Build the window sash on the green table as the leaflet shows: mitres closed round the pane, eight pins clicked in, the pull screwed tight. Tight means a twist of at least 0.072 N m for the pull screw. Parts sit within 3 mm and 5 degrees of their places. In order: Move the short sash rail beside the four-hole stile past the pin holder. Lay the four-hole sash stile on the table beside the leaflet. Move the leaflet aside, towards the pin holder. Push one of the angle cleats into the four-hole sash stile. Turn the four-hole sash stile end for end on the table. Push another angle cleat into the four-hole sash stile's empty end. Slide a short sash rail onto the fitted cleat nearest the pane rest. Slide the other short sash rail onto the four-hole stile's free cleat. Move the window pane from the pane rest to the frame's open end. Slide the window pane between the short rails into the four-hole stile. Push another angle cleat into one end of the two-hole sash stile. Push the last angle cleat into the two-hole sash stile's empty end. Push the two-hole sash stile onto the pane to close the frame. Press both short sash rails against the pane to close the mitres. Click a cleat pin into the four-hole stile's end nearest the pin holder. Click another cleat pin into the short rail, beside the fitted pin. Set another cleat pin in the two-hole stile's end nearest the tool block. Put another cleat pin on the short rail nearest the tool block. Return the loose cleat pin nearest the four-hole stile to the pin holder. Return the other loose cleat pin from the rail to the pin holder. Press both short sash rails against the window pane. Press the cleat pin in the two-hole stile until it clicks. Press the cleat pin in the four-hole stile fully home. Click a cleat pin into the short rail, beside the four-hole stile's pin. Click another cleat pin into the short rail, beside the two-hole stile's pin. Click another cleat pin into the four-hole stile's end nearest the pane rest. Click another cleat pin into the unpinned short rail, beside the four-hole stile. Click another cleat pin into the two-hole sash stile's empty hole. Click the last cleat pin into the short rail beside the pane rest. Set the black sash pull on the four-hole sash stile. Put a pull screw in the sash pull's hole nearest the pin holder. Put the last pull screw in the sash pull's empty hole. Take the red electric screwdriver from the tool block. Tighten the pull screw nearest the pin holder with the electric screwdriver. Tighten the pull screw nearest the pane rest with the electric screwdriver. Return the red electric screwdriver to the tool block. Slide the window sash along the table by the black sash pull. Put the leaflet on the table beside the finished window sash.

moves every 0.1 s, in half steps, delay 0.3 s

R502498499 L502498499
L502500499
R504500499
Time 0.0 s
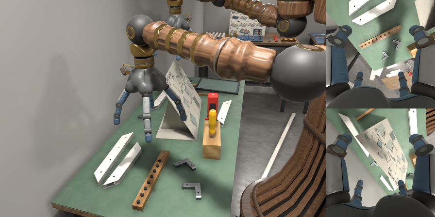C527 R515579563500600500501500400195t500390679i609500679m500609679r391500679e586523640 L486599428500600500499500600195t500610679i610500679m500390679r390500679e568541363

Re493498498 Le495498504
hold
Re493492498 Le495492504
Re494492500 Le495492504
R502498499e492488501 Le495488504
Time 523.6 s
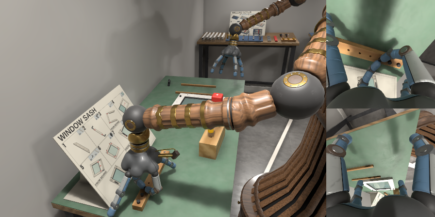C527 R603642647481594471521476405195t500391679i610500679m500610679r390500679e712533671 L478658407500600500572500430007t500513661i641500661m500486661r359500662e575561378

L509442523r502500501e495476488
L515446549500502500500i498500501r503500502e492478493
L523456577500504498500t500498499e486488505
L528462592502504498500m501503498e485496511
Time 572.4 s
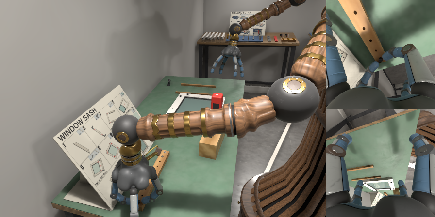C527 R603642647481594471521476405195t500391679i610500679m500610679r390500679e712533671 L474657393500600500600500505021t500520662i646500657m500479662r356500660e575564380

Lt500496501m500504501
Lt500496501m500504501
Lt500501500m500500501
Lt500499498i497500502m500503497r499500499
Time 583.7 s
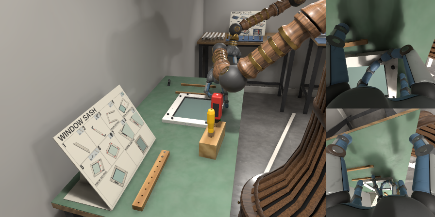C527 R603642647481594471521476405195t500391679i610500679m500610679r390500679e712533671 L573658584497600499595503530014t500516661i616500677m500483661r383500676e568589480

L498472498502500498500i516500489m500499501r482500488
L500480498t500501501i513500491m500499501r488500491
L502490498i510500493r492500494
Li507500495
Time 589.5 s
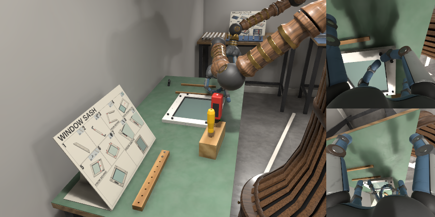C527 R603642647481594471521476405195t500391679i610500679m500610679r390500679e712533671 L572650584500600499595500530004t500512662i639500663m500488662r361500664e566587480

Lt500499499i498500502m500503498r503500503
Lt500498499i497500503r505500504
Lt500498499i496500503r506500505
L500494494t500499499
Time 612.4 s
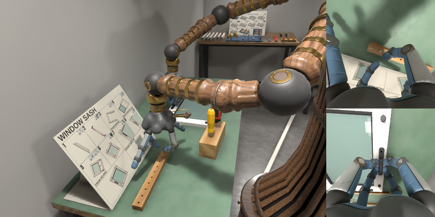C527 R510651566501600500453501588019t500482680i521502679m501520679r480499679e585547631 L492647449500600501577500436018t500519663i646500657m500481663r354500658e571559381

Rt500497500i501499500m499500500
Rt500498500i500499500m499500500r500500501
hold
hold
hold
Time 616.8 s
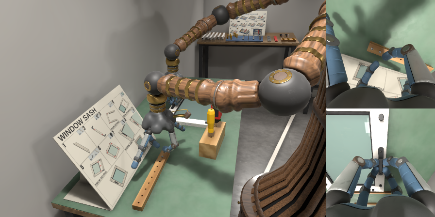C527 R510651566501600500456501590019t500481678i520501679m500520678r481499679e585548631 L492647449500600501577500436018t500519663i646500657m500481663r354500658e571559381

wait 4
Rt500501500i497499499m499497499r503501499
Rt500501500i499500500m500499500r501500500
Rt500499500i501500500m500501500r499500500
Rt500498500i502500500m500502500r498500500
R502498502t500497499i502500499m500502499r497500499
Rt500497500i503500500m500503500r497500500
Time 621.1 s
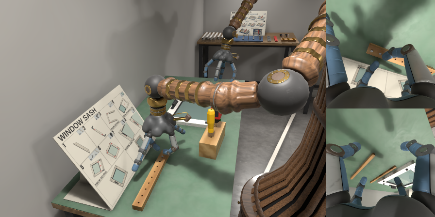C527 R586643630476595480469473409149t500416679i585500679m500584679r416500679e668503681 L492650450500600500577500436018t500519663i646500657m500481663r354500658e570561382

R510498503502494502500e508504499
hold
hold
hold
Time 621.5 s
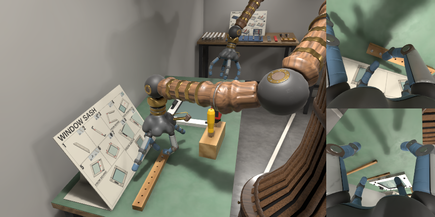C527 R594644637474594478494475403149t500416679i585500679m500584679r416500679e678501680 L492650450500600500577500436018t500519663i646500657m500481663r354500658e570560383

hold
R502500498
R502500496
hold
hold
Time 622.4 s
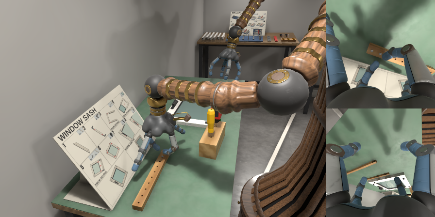C527 R595644637474594477495475403149t500416679i585500679m500584679r416500679e679501680 L492650450500600500577500436018t500519663i646500657m500481663r354500658e570560382

L502518500
L502514500
L502508498
Lt500501501
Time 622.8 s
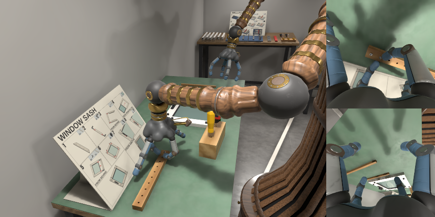C527 R595644637474594477495475403149t500416679i585500679m500584679r416500679e679501680 L493656450500600500577501436018t500519663i646500657m500481663r354500658e571564384

hold
hold
R500498498 Lt500497501m500504501
hold
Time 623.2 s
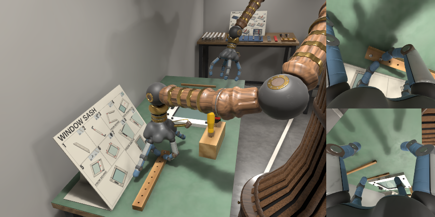C527 R595644637474594477495475403149t500416679i585500679m500584679r416500679e679501680 L493657450499600500577501436018t500518662i646500657m500481662r354500658e571564384

Lt500496501m500504501
Lt500496501m500504501
Lm500504501
Lt500497501m500504501
Lt500501501m500499501
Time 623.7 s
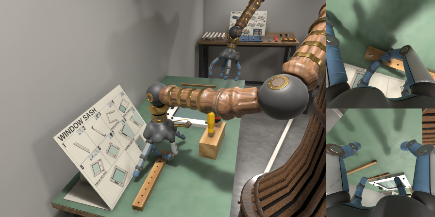C527 R594644637474594477495475403149t500416679i585500679m500584679r416500679e678501680 L493657450499600500577501436009t500514662i646500657m500486662r354500658e571565384

Lt500500499i499500501m500501499r501500501
Lt500498498i494500505m500503497r505500504
Li491500507r508500507
Li492500507r508500506
Lt500499500i492500506m500503499r508500506
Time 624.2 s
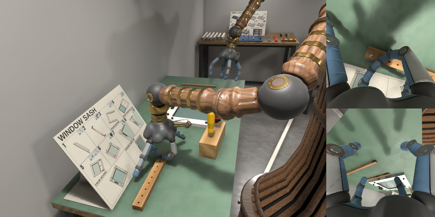C527 R594644637474594477495475403149t500416679i585500679m500584679r416500679e678501680 L493657450499600500577501436004t500512661i646500658m500488662r354500658e571565384

L502500498i492500506r507500505
L502494498r508500505
L502488498i494500504r508500505
L502484498t500498499r507500504
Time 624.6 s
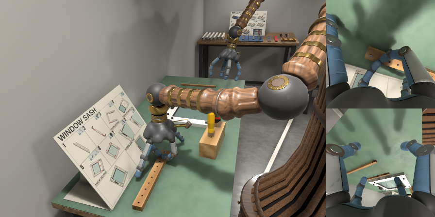C527 R594644637474594477495475403149t500416679i585500679m500584679r416500679e678501680 L493658450499600500577501436003t500511661i637500665m500488661r364500666e571565384

L502482500r506500504
L502480500i498500501r505500503e492486499
L502484500i498500501r504500502
L502492498i498500501m500503498r502500500
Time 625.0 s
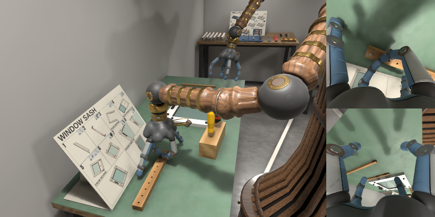C527 R594644637474594477495475403149t500416679i585500679m500584679r416500679e679501680 L493656450499600500577501436003t500512662i629500671m500489661r373500671e571564383

Li497500501r501500500
L502498498r501500500
Li497500501
L502486500i497500501
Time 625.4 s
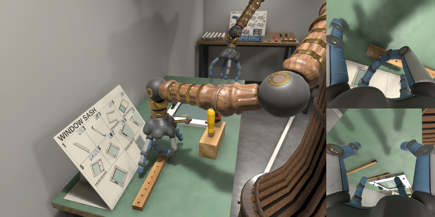C527 R594644637474594477495475403149t500416679i585500679m500584679r416500679e679501680 L493653450499600500577501436003t500511662i626500672m500489661r378500674e571562383

L502462504
L506446524500502500500
L509442554
L511442575500504500500e460478531
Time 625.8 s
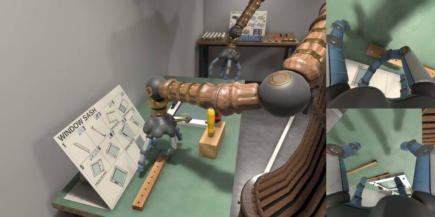C527 R594644637474594477495475403149t500416679i585500679m500584679r416500679e679501680 L493650450499600500577501436003t500511662i622500674m500489661r379500674e571561382

L513440585e454476537
L514444587500504498500e455480543
L514452589e455486551
L516458591500504500500e455488557
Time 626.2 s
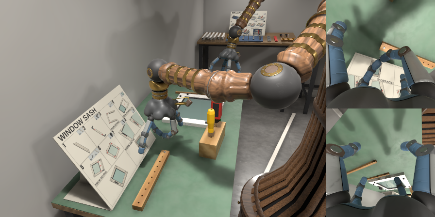C527 R594644637474594477495475403149t500416679i585500679m500584679r416500679e679501680 L494637463499600500575501434003t500511662i621500674m500489661r379500674e566557385

L516466595500504500500e456492563
L516476597e456494569
L514484599502504500500e459498575
L514490599e463500576
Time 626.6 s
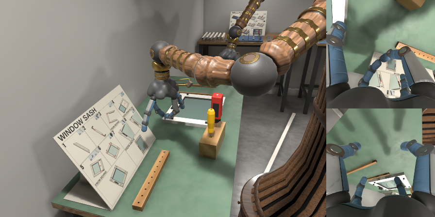C527 R594644637474594477495475403149t500416679i585500679m500584679r416500679e679501680 L497627484499600500574500432003t500511662i621500674m500489661r379500674e557553395

L516500599500504500500e467502580
L516506599e471506586
L516514599502504502500e477508586
L516522597502504502500e481510585
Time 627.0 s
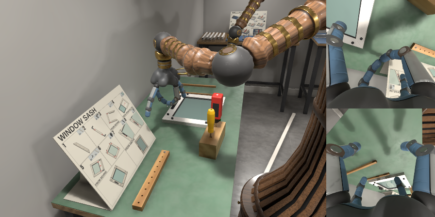C527 R594644637474594477495475403149t500416679i585500679m500584679r416500679e679501680 L500624506500600500572500431003t500511662i621500674m500489661r379500674e548552410

L514530593502504500500e485512587
L514538589502504500500e492516589
L514546587e498518588
L513550583502504502500e501518586
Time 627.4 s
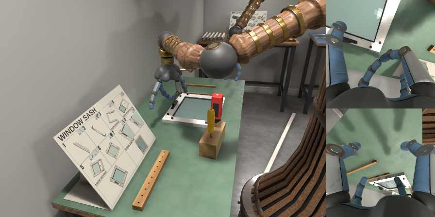C527 R594644637474594477495475403149t500416679i585500679m500584679r416500679e679501680 L504629529500600500570500429003t500511662i621500674m500489661r379500674e542554429

L513552581e505516586
L510550563502502504500
L506546538t500497498m501502499
L505532514502502502500
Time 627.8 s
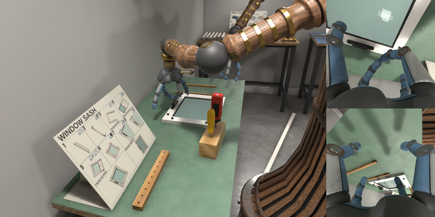C527 R594644637474594477495475403149t500416679i585500679m500584679r416500679e679501680 L506639549501600500568499427003t500511662i621500674m500489661r379500674e541557449

L502514500
hold
Lm500504498
hold
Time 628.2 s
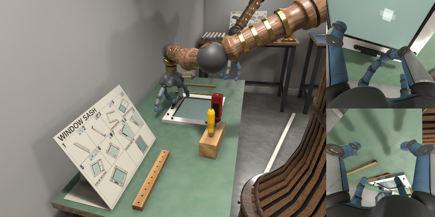C527 R594644637474594477495475403149t500416679i585500679m500584679r416500679e679501680 L507648557500600500567500426002t500511661i621500674m500489662r379500674e543560460

hold
hold
hold
hold
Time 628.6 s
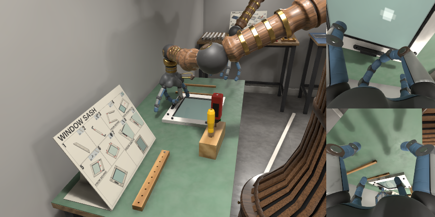C527 R594644637474594477495475403149t500416679i585500679m500584679r416500679e679501680 L507648557500600500567500426002t500511661i621500674m500489663r379500674e543561459

hold
L502498496
hold
Lt500498499m500505496
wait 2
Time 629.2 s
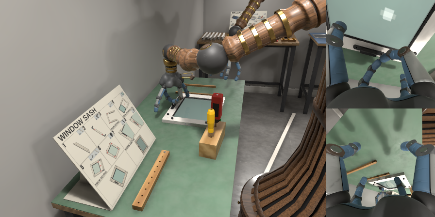C527 R594644637474594477495475403149t500416679i585500679m500584679r416500679e679501680 L507648557500600500567500426002t500511661i621500674m500489663r379500674e543561459

R504498472500504498500e514530501 L500506494508500505500
R505496446502510498500e538566500 L498514492517500509500
R505494424502516498500e542582497 L497516490516500507500
R506494407502518498500 L498512492514500505500
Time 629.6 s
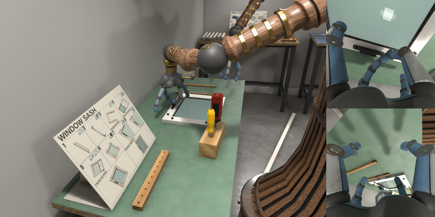C527 R594644637474594478494475403149t500416679i585500679m500584679r416500679e679501680 L507648557499600501567501426002t500511662i621500674m500489662r379500674e543561459

R504496402504520498500 L500510496508500503500
R502496408504520498500 L500508498
R503496426502516500500
R503496446500510500500
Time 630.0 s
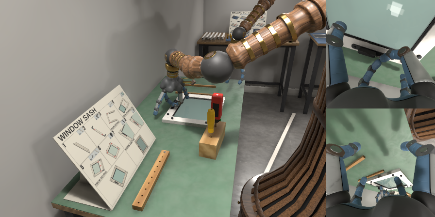C527 R596643619474595482482477404149t500416679i585500679m500584679r416500679e687517680 L506652556494599512567513427002t500511662i621500674m500489662r379500674e545566450

R502496468500504500500
hold
R502498496500500500500
hold
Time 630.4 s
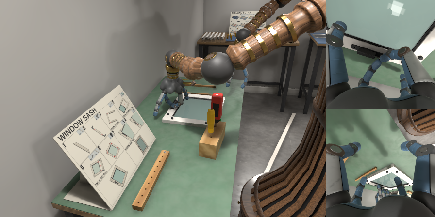C527 R596642605473595486472478407149t500416679i585500679m500584679r416500679e688534677 L506653556494599512567513427002t500511662i621500674m500489662r379500674e546567450

hold
L502498496
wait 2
L504500498
L502502498
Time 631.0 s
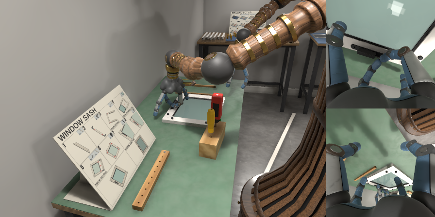C527 R596642605473595486472478407149t500416679i585500679m500584679r416500679e688535677 L506653556494599512567513427002t500511662i621500674m500489662r379500674e546567450

L502502498
L502502498
L502502496
hold
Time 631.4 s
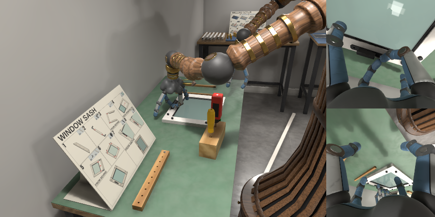C527 R596642605473595486472478407149t500416679i585500679m500584679r416500679e688535677 L506653556494599512567513427002t500511662i621500674m500489662r379500674e546567450

hold
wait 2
L502500500
hold
L502502498
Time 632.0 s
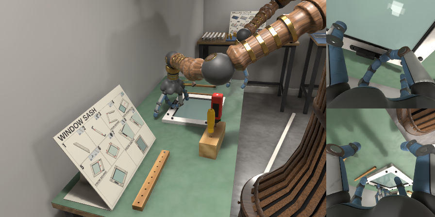C527 R596642605473595486472478407149t500416679i585500679m500584679r416500679e688535677 L506654555494599512567513427002t500511662i621500674m500489662r379500674e546567449

hold
L502504498
hold
hold
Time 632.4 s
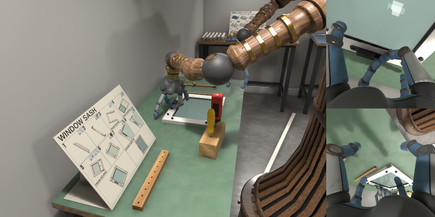C527 R596642605473595486472478407149t500416679i585500679m500584679r416500679e688535677 L506654556494599512567513427002t500511662i621500674m500489662r379500674e546567450

hold
L502500498
L502496498
hold
